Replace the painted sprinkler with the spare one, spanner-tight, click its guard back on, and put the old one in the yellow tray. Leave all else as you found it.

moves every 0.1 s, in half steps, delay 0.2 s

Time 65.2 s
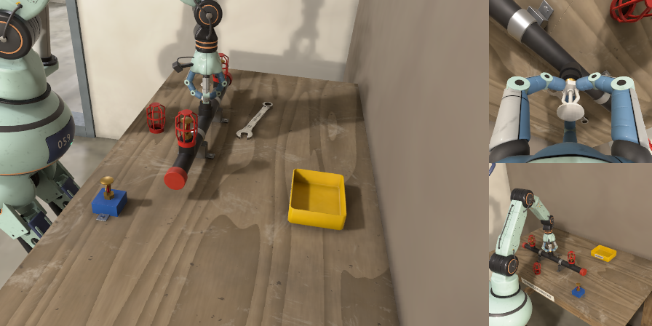C535 R478644535500600500472500596018t500483632i515509632m485507632e415523524

R496500501500400500500
R496500501500400500500i491496494m510497494
R498500501498400500500
R498498500498406500500
R498496500500442500500
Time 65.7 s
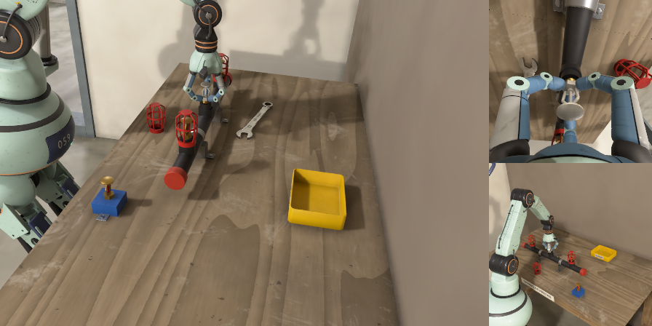C535 R478644535500600500409500541018t500482632i515508632m485507632e415523524

R498494500
R498494500500498500500
hold
Ri490497494
hold
R498496500500502500500t500504498i492498496m507497496
R498498500500510500500t500501500i497499499m503499499
R498500500500524500500t500499500i501500500m499501500
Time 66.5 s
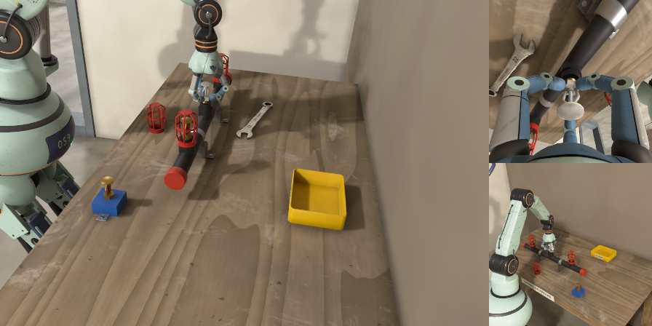C535 R478644535500600500400500507018t500483632i515508632m485507632e415522524

R498500500500554500500t500497500i503501500m497502500
R498500500500580500500t500495500i505503500m495503500
R500500500500590500500
R500500500500594500500
R500500500500594500500
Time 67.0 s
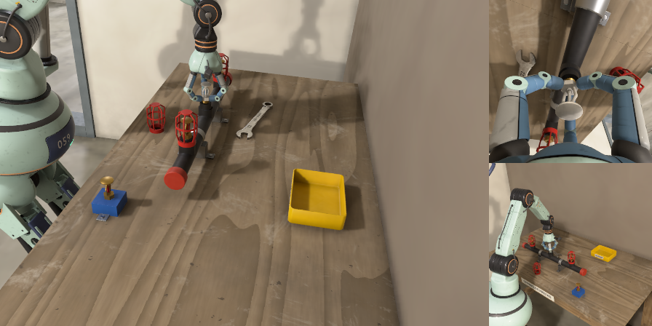C535 R477644535500600500410500544024t500479632i517509632m483509633e415522524

R500500500500594500500m499501500
R500500500500594500500
R500500500500592500500
R500500500500594500500
R500500500500592500500
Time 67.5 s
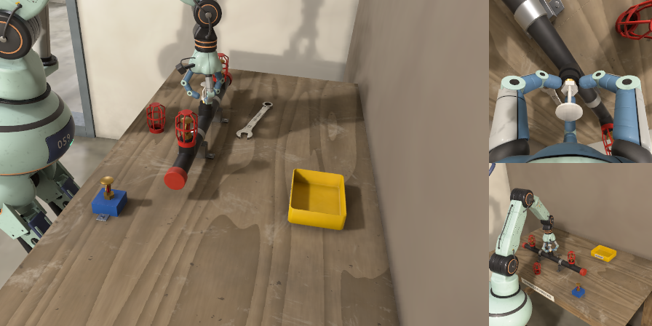C535 R477644535500600499478501597031t500477632i520511633m480511633e415522524

R500500500500592498500
R500500500500588498500
R500500500502554500500
R502500500502518500500
hold
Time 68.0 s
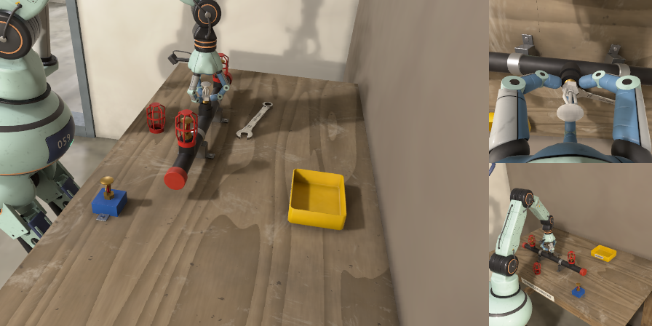C535 R477644535500600499564500577031t500477632i520511633m479511633e415522524

R500500500500500500500
hold
Rt500505500i495498500m505498500
R500500500500498500500
R500500500500496500500t500505500m505498500
R500500500500494500500t500504500i496497500m505497500
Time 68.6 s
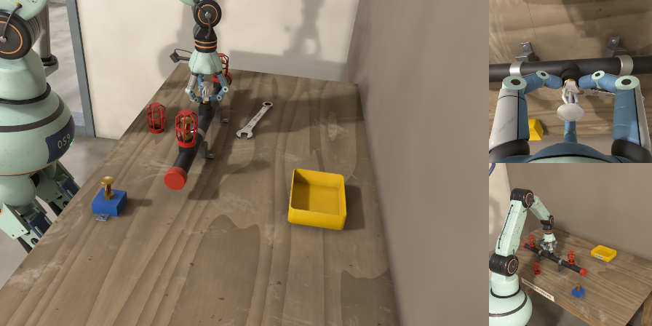C535 R477644535500600500566500575024t500480632i517510633m482510633e415522524

R500500500500494500500t500503500i496497500m501500499
R500500500500492500500t500498500i498499500m500500499
R500502500500482500500t500501498i497498497m505497496
R500502500500446500500t500503497i494497495m509495495
R500500500498410500500t500503498i496497496m507497496
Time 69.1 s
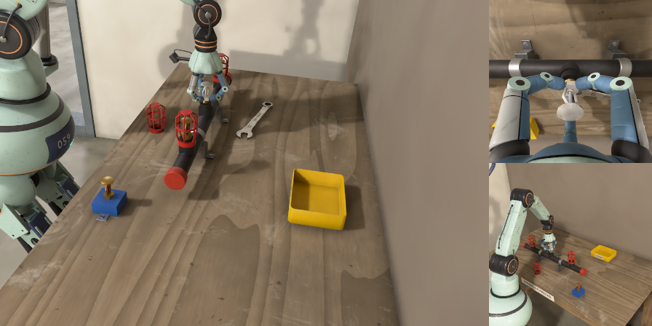C535 R478644535500600500559500581020t500482632i514509633m483509633e415523524

R498498500498396500500t500503499i495497497m507497497
R498498500500392500500t500504498i494496496m508497496
R498498500500390500500m509496495
R500500500500392500500t500505497i493496495m509496494
R500500500500392500500t500506497i492496495m509495494
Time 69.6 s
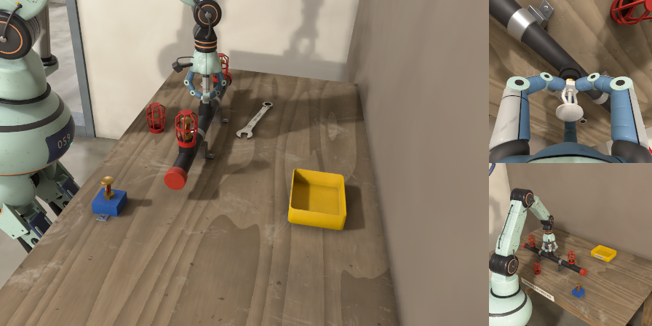C535 R478644535500600500478500598018t500483632i514508632m485508632e415522524

R500498500498398500500
R500496500498436500500
R500496500
R500496500t500504497i493497496m507496495
R500498500500500500500t500503498i494498497m506496496
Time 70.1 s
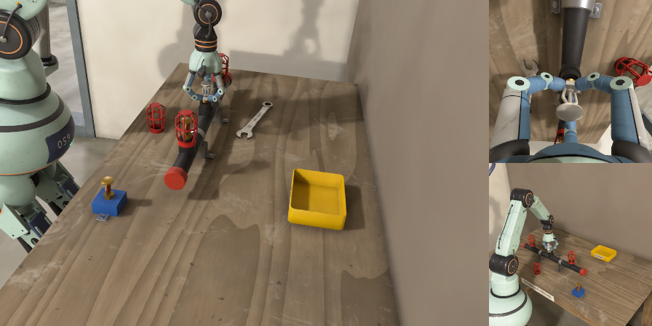C535 R478643535500600499415500553017t500483632i514507632m485508632e415522524

hold
hold
R500482500
R500466500
R500460502
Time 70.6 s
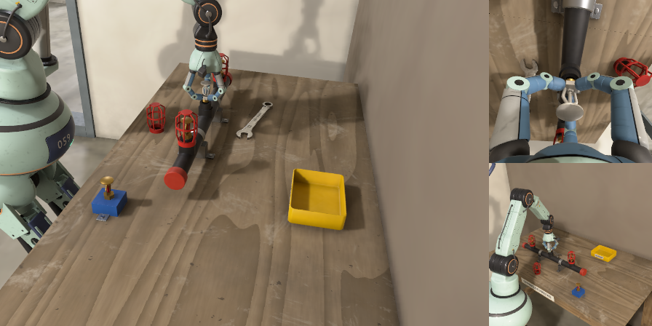C535 R478642535500600499415500552018t500482632i514508632m485508632e414522524

R498462501
R500476500t500505497i493498496m507496495
Ri492497496m508495495
Rt500506497i491497495m509495495
hold
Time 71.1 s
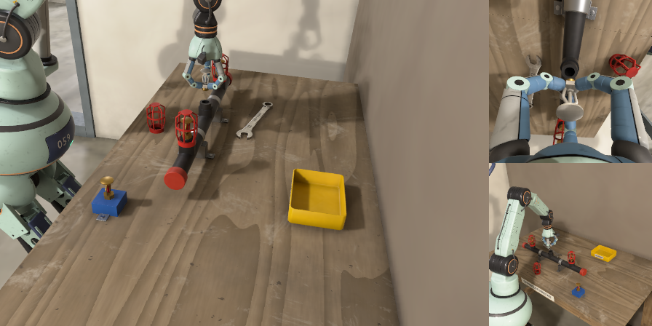C535 R477634535500600499415500553018t500483632i514508632m485508632e410519524

hold
Rm509494494 B501505500
B502513500
B504521500
B505525500
